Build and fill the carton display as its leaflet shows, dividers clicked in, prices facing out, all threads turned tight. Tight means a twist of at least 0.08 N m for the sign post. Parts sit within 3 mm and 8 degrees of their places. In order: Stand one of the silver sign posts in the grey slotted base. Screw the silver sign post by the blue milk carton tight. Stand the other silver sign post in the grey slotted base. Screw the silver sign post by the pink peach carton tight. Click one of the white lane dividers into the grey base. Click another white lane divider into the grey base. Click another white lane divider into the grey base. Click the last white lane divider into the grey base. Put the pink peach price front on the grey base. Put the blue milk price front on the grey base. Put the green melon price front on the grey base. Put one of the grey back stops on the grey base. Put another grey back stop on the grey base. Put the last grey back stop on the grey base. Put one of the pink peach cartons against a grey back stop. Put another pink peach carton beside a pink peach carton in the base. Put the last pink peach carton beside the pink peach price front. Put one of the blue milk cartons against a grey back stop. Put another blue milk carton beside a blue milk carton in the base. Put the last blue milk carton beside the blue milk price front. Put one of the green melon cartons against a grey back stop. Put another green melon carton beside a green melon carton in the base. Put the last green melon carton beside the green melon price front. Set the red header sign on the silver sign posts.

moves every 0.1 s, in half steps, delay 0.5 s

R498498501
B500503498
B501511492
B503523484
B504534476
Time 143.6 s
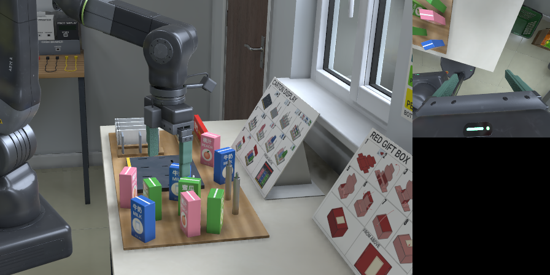C521 R486614509500600500557500418110e411521551

R497498506 B506544469
B507552463
B508559458
B509563455
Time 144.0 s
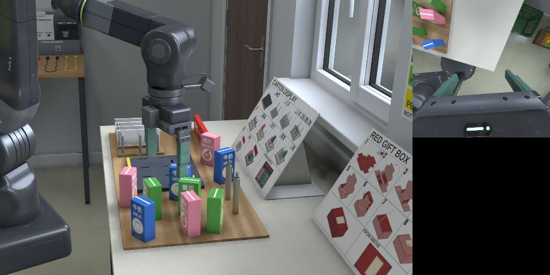C521 R483614510500600500555501417110e408521554

B509565453
B509566453
B509564454
B509560456
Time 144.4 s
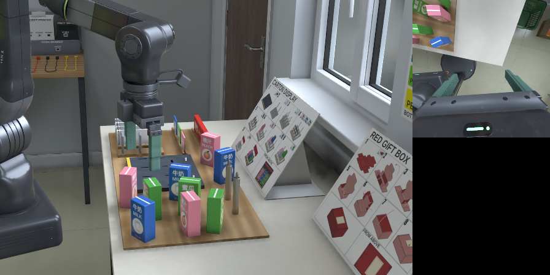C521 R470614517500600500548500412110e402521565

B508555460
B506548466
B505538473
B503527480
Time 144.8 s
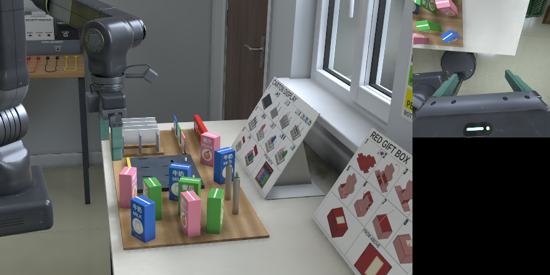C521 R450614531500600500533500406110e389521592

B502516488
hold
hold
hold
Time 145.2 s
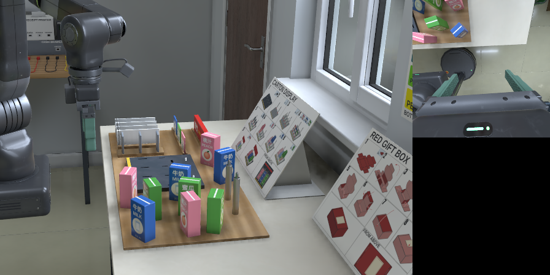C521 R439614542500600500523500403110e384521608

hold
hold
R512506530
R529514560
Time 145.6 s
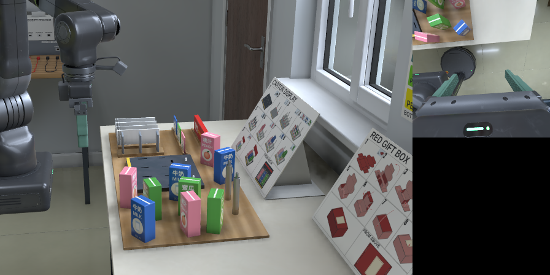C521 R437614544500600500521500402110e384521612

R545520592
R554526609
R558530619
R560530620
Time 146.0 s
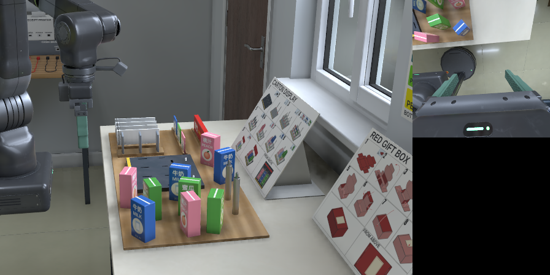C521 R438615546500600500521500402110e384521613

R560530620
R559530621
R559530621
R559530618
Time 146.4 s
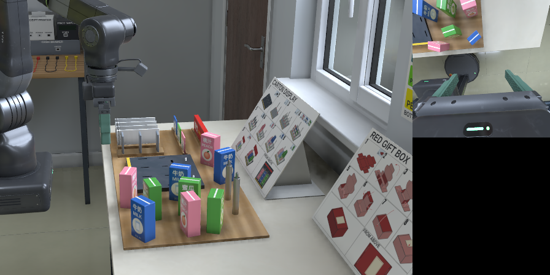C521 R449621568500600500521500402110e384520619

R559530618
R556528613
R545522592
R531516563
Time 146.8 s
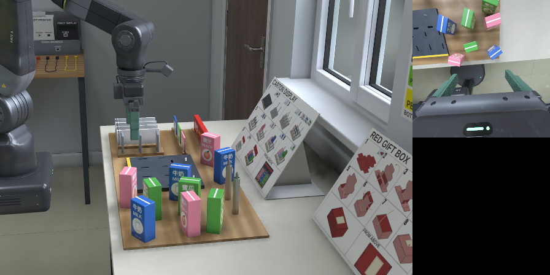C521 R461627593499600499521500402110e388521624

R516508532
R506500510
hold
hold
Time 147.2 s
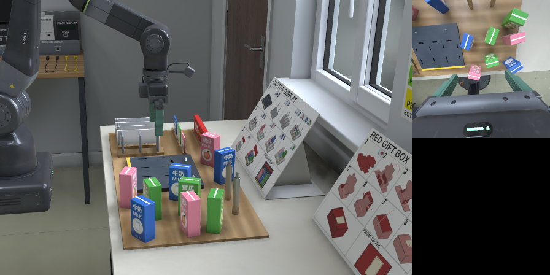C521 R472633614499600499521499402110e395523629

hold
hold
hold
R496498500
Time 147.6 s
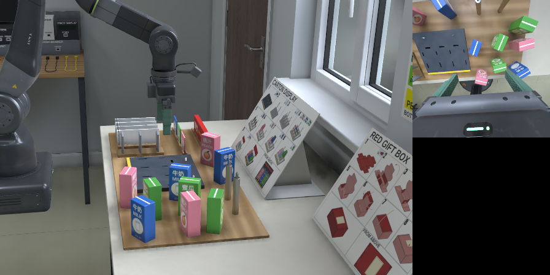C521 R475634620500600500521500402110e399524632

hold
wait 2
R520484503500500500460
R546472509500500500460
R581476514500500500460
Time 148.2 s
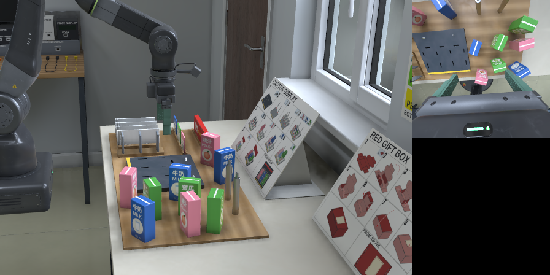C521 R475634620500600500521500402110e399524632

R609486519500500500460
R625498522500500500460
R623510523499502498473
R609534519
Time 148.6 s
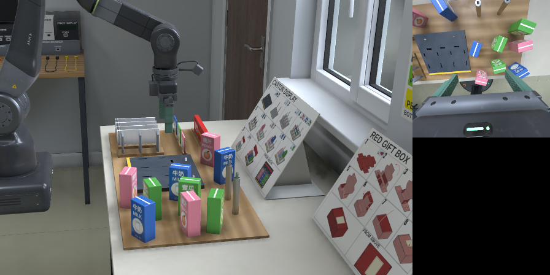C521 R480631621500600500521500402101e401525632

R591558515
R566586511
R543602508
R523590503
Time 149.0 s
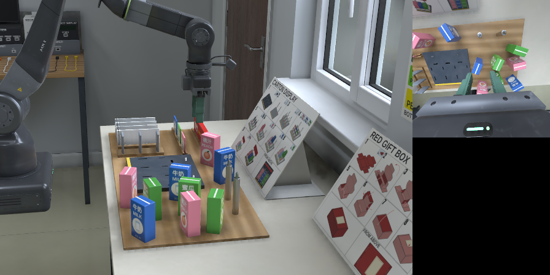C521 R505630625500600500521500402035e421534634

R508566502
R498534501
hold
R497500499
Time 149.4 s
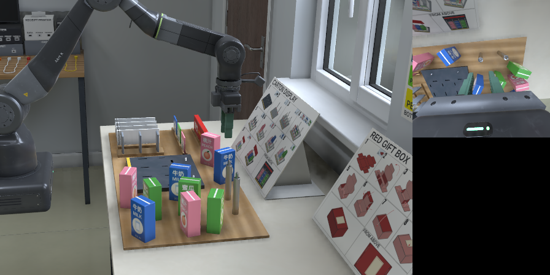C521 R521647628500600500520500402035e438548637

hold
R497502499500500500494
R498520501
R497540502
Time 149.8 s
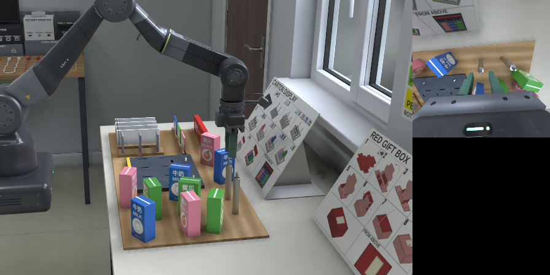C521 R522657628500600500520500402035e442552637

R497554502
R498556501
R498552501
R498540501
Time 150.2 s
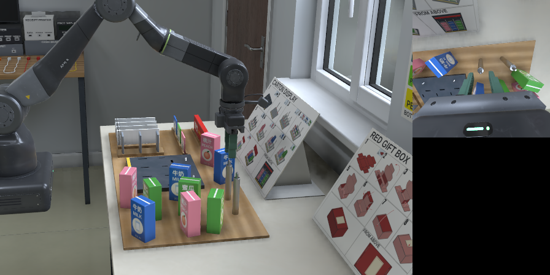C521 R522657628500600500520500402032e442552637

R497522499
R497506499
hold
hold
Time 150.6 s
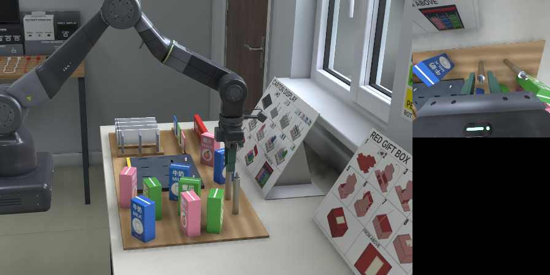C521 R522669629500600500520500402029e446556637

R498498501500500500480
hold
hold
hold
hold
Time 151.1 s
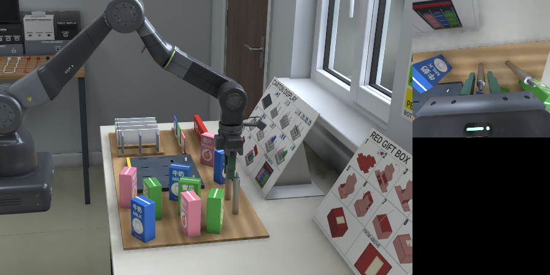C521 R522673629500600500520500402029e448559638

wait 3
R497484499
R498468501
R494454506
R485450515
R462458538
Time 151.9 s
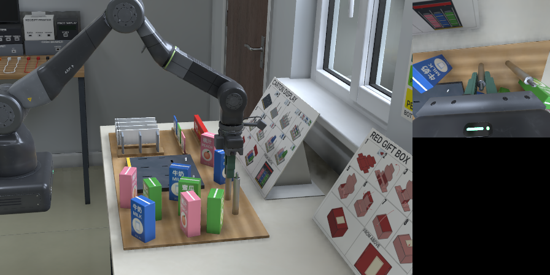C521 R522673629500600500520500402017e448559638

R438470562
R421482581
R417492585
R421500581501498502500
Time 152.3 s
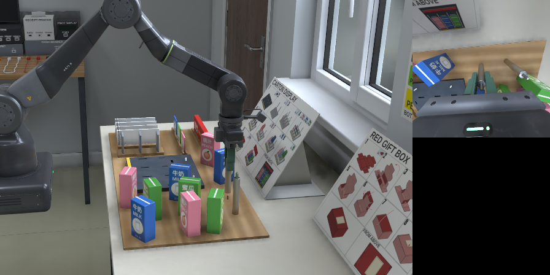C521 R521665630500600500520500402017e444554638

R432506568
R456516543
R478522522
R492516507
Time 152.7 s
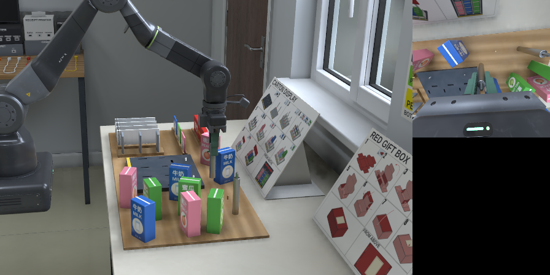C521 R506661645500600499520499402017e433545646

hold
hold
hold
R499500498
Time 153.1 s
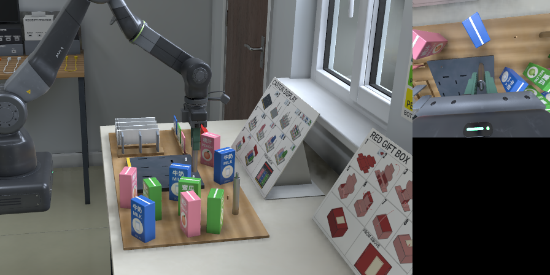C521 R496665656500600500521500402017e429542651

R499502498
R499506498
R499508498
R499510498
R499510498
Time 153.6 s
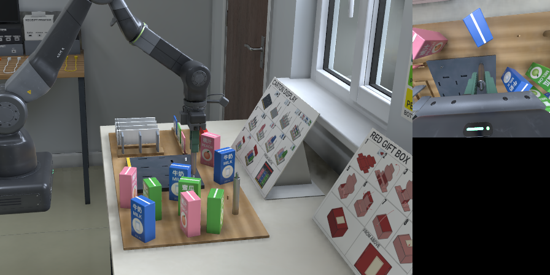C521 R496665656500600500521500402017e429543651

R497508499
R497504499
hold
hold
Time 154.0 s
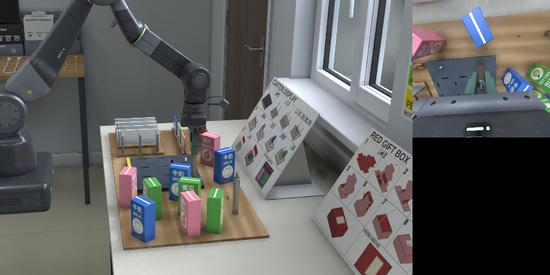C521 R496667656499600500521500402017e430544651

R497502499500546500500
R497502499500590500500
R497502499500606500500
R498502501500608500500
R498502501500610500500
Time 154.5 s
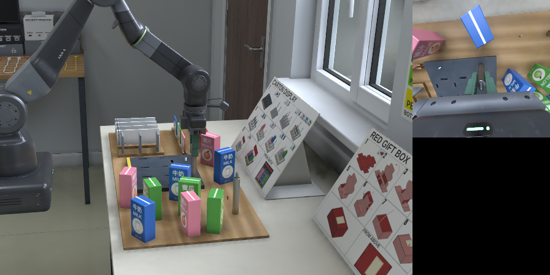C521 R496669656500600500521500402017e431544651

R498502501500610500500
R498502501500610500500
R498502501499610498500
R498502501499610498500
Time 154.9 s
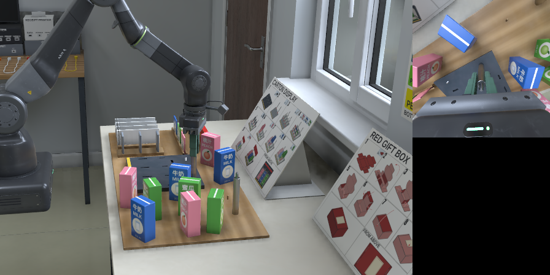C521 R496669656500600500461500408017e431544651

R499502503500608500500
R499502503500608500500
R499502503500610500500
R499502503500610500500
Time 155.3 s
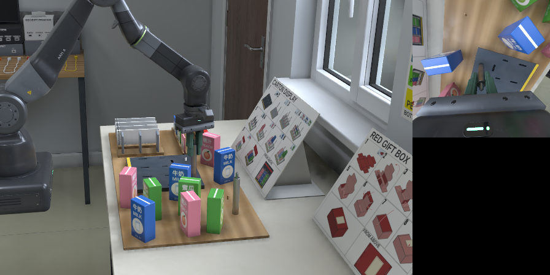C521 R496669655500600500406500465017e431544651

R499502503500602500500
R501502502500564500500
R501502502500524500500
hold
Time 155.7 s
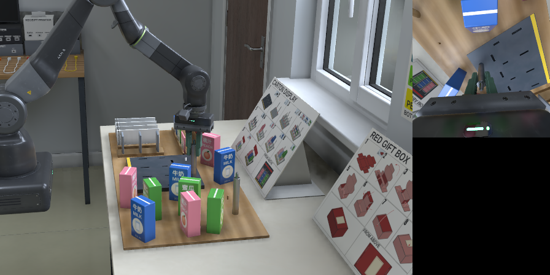C521 R495669655500600500410500543017e430544651

hold
R500498500
hold
hold
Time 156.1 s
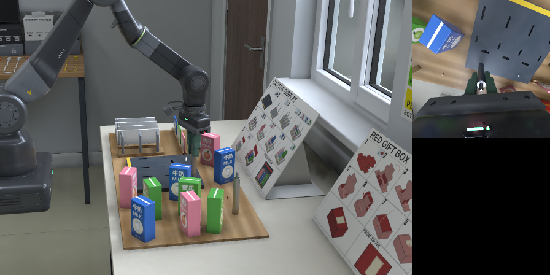C521 R495669655500600500447500585017e430544651

hold
R500500500500500500510
R500500500500500500508
hold
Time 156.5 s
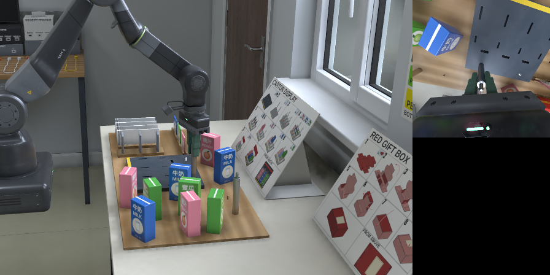C521 R495669655500600500449500586017e430544651

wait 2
R497498499
R496498500500496500500
R497498499500460500500
R500500500500414500500
R500502500500388500500
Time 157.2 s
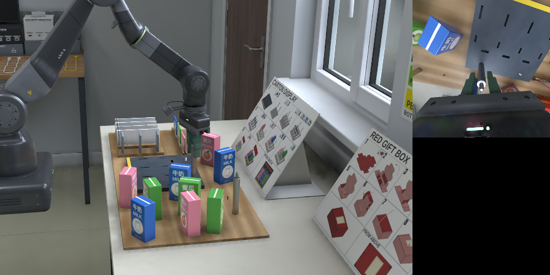C521 R495669656500600500449500586025e430544651

R500500500500380500500
R497498499500378500500
R497498499500380500500
R497500499500380500500
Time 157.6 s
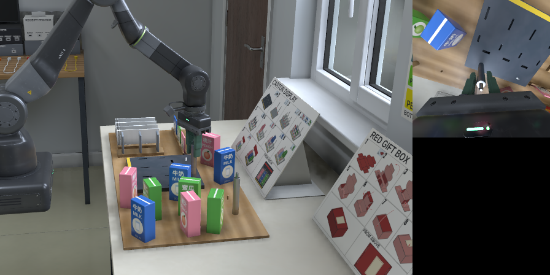C521 R495669656500600500425500566025e430544651

R500500500500380500500
R500498500500380500500
R497498499500380500500
R497498499500380500500
